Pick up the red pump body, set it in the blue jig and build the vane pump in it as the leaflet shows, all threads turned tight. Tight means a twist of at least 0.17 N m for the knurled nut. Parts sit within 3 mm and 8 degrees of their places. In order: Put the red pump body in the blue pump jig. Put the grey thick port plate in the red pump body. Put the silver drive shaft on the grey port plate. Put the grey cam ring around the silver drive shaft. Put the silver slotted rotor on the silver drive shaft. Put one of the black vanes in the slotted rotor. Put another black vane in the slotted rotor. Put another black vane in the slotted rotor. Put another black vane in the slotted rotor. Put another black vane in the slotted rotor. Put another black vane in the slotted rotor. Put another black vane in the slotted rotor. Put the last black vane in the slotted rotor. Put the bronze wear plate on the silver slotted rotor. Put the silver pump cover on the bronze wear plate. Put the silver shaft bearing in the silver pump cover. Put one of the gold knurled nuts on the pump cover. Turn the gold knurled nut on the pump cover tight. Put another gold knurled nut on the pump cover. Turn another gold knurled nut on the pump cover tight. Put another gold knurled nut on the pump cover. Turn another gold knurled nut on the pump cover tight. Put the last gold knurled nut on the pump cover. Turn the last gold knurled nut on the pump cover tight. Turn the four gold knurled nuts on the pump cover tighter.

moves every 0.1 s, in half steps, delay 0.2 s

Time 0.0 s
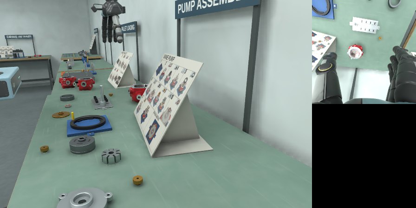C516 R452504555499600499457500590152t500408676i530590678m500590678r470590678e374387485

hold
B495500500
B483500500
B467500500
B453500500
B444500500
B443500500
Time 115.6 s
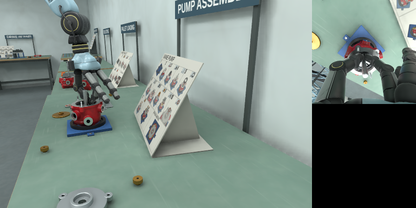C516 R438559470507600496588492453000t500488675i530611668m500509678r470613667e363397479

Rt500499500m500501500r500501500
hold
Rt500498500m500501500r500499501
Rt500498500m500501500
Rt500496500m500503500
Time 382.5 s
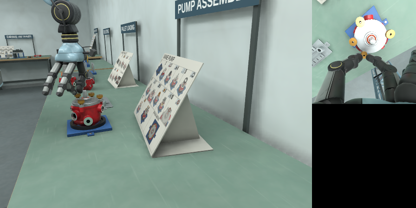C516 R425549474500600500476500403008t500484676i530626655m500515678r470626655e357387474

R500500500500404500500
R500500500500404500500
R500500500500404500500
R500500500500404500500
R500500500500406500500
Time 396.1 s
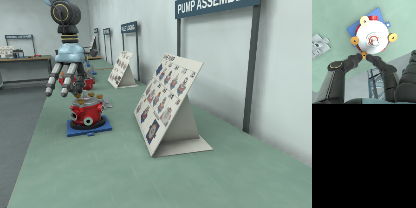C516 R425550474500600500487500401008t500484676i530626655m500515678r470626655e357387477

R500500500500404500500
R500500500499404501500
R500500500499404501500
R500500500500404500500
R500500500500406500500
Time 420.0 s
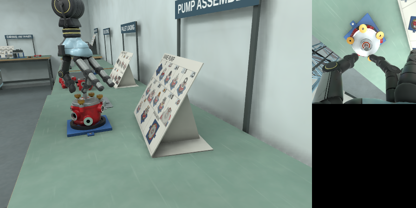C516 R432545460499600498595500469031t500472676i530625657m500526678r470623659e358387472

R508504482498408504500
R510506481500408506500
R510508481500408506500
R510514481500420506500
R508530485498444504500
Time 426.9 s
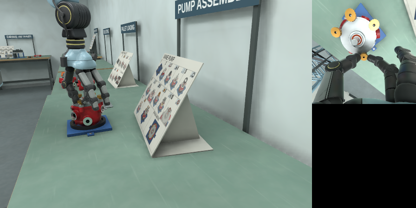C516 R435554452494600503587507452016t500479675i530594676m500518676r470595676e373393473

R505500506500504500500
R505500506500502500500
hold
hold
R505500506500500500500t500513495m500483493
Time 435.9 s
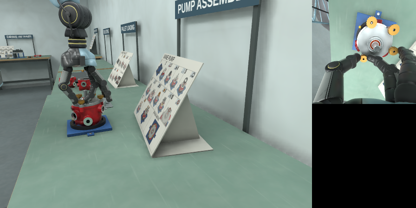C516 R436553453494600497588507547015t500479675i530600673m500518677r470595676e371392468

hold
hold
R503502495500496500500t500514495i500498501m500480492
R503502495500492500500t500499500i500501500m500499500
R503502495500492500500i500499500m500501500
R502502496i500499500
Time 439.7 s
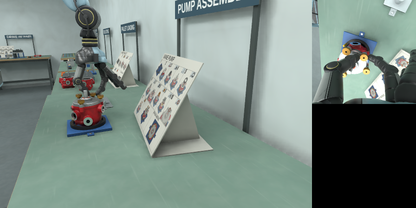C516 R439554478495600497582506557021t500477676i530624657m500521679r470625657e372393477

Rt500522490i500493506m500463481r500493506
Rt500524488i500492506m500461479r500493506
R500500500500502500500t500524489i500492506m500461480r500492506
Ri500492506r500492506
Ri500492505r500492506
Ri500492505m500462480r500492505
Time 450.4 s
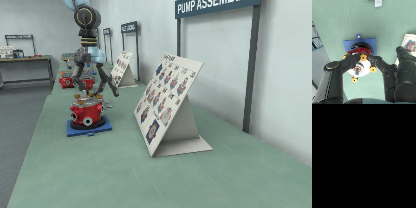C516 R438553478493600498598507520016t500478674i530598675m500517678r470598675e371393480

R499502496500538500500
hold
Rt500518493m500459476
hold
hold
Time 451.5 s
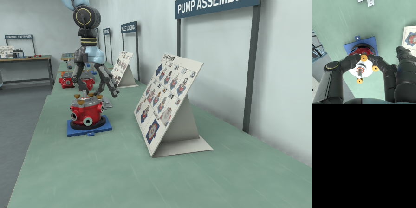C516 R438553478493600500600507503019t500479673i530598675m500521679r470598675e371393480

Rt500496500m500501499
Rt500496500m500502499
Rt500496500
Rt500499500m500501499
R500496500t500499501i500509495m500502500r500509495
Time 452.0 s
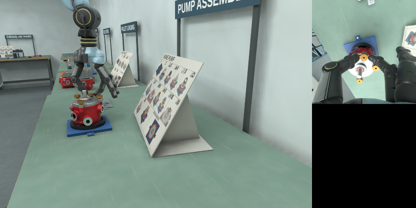C516 R438553478493600500600507503024t500475674i530598675m500522678r470598675e371393480

R500480500t500499501i500515491m500503500r500515491
R503464497500504500500t500498502i500516490r500519487
R518464484500524500500i500514490r500517487
R536476468500546500500i500512491r500512491
R551494458500560500500i500510492r500508494
R551508458500562500500r500504497
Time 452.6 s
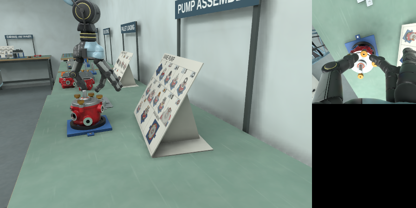C516 R439548477494600500600506497030t500472675i530614666m500525678r470616664e368392479

R533526471500542500500i500503497
R513536488r500501499
R500530497i500501499
R497518500i500504497
hold
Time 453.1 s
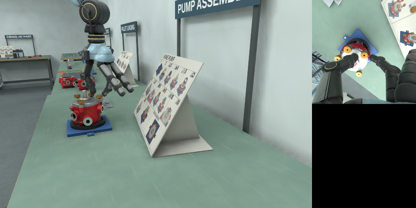C516 R449551469494600503591507459031t500472676i530622659m500526678r470624658e376396480

R500502500i500502498
hold
hold
hold
Rt500503500m500496500
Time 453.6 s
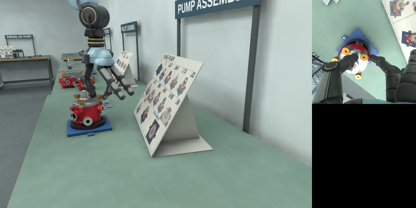C516 R448553469494600502591506459031t500472676i530625657m500526678r470624658e378397481

R500500500500498500500t500504500m500495500
Rt500504500m500495500
R500500500500502500500t500504500m500495500
R500500500t500504500m500495500
Rt500504501m500499500
Rt500500501m500498499
Rt500509496i500497503m500483493r500499501
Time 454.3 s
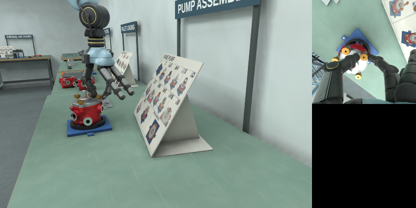C516 R448553469494600502591506459021t500476676i530625657m500521679r470623658e378397481

Rt500518492i500493506m500469486r500496504
Rt500525488i500493506m500460479r500492507
Ri500492506r500491507
Rt500524489i500492506r500492506
Ri500492506r500492506
Rt500524489i500492505r500492505
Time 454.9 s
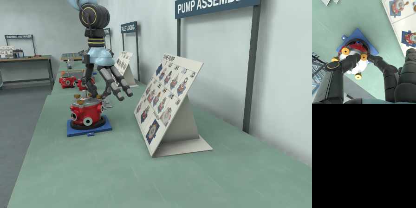C516 R449553469494600502591506459016t500479675i530618663m500518678r470617664e378397481

Ri500492505r500493505
R500500500500516500500i500492505r500496502
R500500500500546500500i500492505r500496502
R499500499500554500500i500493504r500499500
R500500500500532500500i500496502r500496502
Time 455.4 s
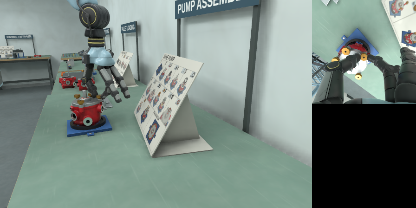C516 R448553469494600503589506456016t500479675i530606671m500518678r470607671e378397481

Rr500495502
Ri500498500r500495503
Rr500495502
Ri500497501r500495502
Ri500497501r500497501
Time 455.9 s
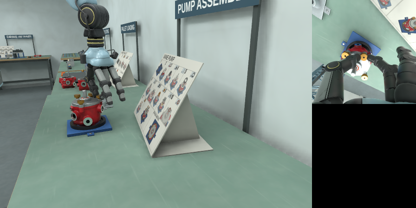C516 R448553469495600504576506436016t500479675i530599675m500518678r470600674e377397483

Rr500497501
hold
R500500500500506500500
R500500500500532500500
R499500499500556500500
R500500500501546499500
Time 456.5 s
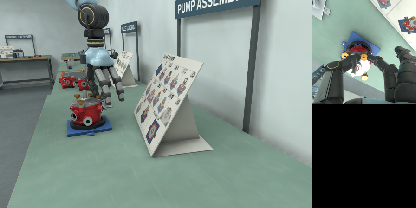C516 R448553469495600504575506434016t500479675i530595676m500518678r470594676e377397483

R500500500
R500500500500504500500
R500500500
hold
hold
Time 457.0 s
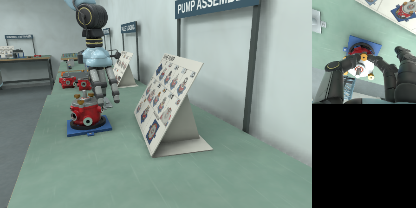C516 R448553469497600505556506417016t500479675i530595676m500518678r470594676e377397484

R500500500501532501500
R500500500501558501500
R500500500500550500500
hold
R500500500
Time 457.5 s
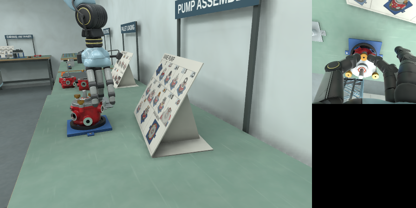C516 R448553469497600506535507406016t500479675i530595676m500518678r470594676e377397486

hold
R500500500500502500500
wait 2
R500500500500532500500
R500500500500558500500
R500500500500550500500
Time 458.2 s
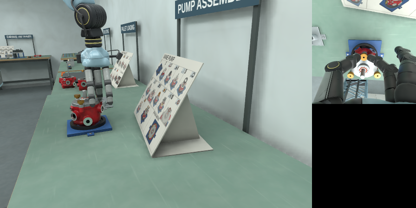C516 R448553469498600506530506405016t500479675i530595676m500518678r470594676e376397487

hold
hold
hold
hold
Rt500513495m500480492
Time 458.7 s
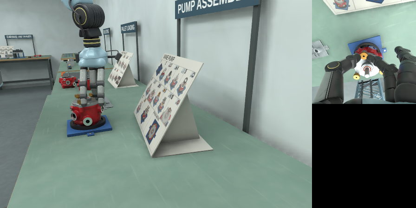C516 R447553469499600506504506400015t500479675i530595676m500517677r470594676e375398489

R504500502500498500500t500499500m500499500
R504500502500494500500m500501500
R504500502500486500500
R504502502500454500500t500500499
R504502502500422500500t500499500m500500499
R503500500500402500500t500496500m500502499e509498474
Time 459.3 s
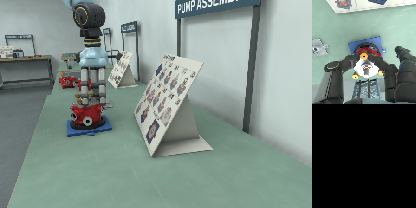C516 R448553469499600506511506401020t500477675i530595676m500520678r470594676e376398489

R501500501500398500500t500495500
R501500501500398500500t500497500
R503500500500406500500t500499500
R500500500500440500500t500502500
R499498501500476500500t500501500i500510495m500501500r500510495
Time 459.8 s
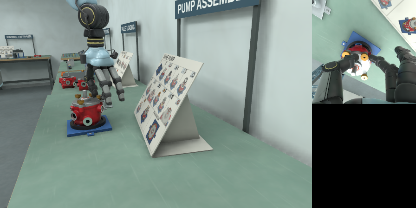C516 R449553469495600503582506443027t500473675i530595676m500523677r470594676e378397483

Ri500517491m500502501r500517491
Rt500499501i500517491r500517491
Ri500515491r500515490
Ri500513491r500513490
Ri500511492r500511491
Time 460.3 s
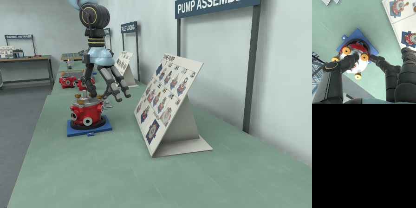C516 R449553469494600502591506459028t500474675i530611668m500525678r470610668e378397480

Ri500507494r500508494
Ri500504496r500505496
Rt500504500m500496500
R501500499500498500500t500505500m500495500
Rt500505500m500495500
R501500499500500500500t500505500m500495500
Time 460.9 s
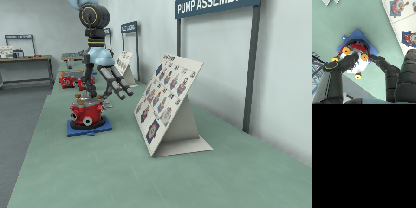C516 R448553469494600502591506459027t500474676i530621661m500524678r470624657e378397481

R500500500500502500500t500501500m500499500
Rt500510496i500503498m500485494r500497503
Rt500519491i500499501m500471486r500493506
Rt500526488i500495504m500461479r500493506
Ri500492506r500492506
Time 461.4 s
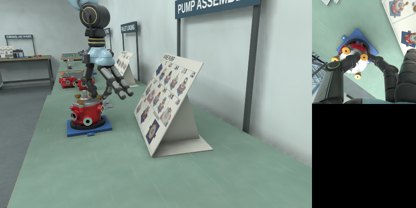C516 R449553469494600502591506459019t500478676i530621661m500520678r470624657e378397480

Ri500492506r500492506
Ri500492506r500492506
Ri500492505r500492505
Ri500492505r500492505
Ri500496502r500492505
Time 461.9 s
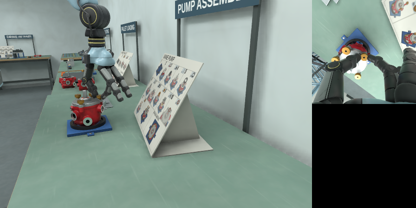C516 R449553469494600502591506459016t500480675i530613667m500519677r470613667e378397480

Ri500495503r500492505
R500500500500504500500i500495503r500492504
R500500500500524500500
R500500500500540500500
R500500500500534500500i500498501r500496501
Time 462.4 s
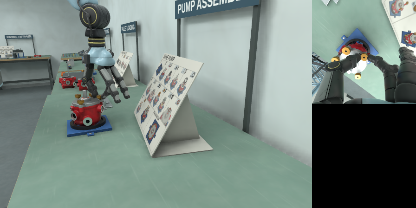C516 R449553469494600503591506458016t500480675i530603673m500519677r470601674e378397481

hold
hold
hold
hold
R499500499500524500500
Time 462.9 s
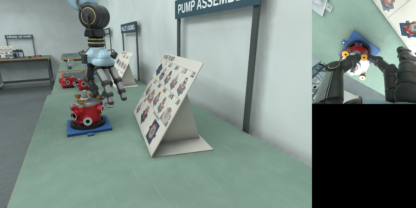C516 R449553469495600504581507441016t500480675i530600675m500519677r470594676e378397482

R499500499500544500500
R499500499500538500500
R500500500
hold
hold
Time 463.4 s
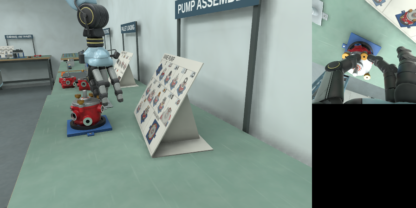C516 R448553468495600505567507426016t500480675i530600675m500519677r470594676e377397483

hold
R503500503501524499500
R503500503501542499500
R503500503500536500500
hold
hold
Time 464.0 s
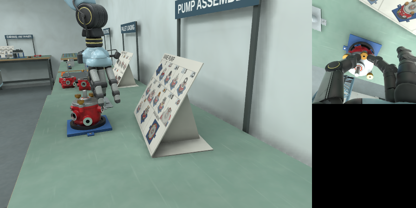C516 R448553468496600506555507417015t500480675i530600675m500518677r470594676e377397484

hold
hold
R507502505500494497500t500513495m500481492
R507502505500490497500t500499500m500499500
Rm500501500
R505502503500498500500
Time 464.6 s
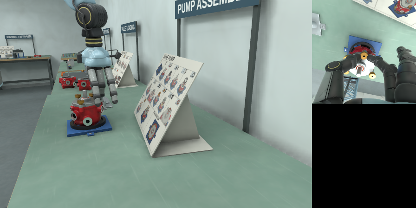C516 R448553468496600505551507414015t500480675i530600675m500518677r470594676e377397484

Rt500500499
Rt500499500i500502499m500500499r500502499
Rt500496500i500503498m500504500r500504498
Rt500495500i500513492m500505500r500514493
Rt500494500i500518488m500505500r500522488
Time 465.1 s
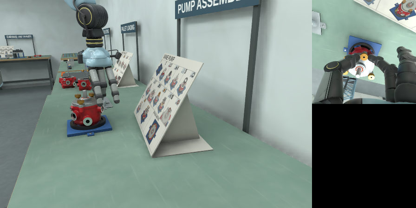C516 R448553469496600505554506416021t500476675i530600674m500521677r470595676e377397484

R500488500t500497500m500503500r500520488
R500466500i500512490r500515490
R483446505500506500500i500508493m500500501r500509492
R454436509500520500500r500507494
R425442516500536500500
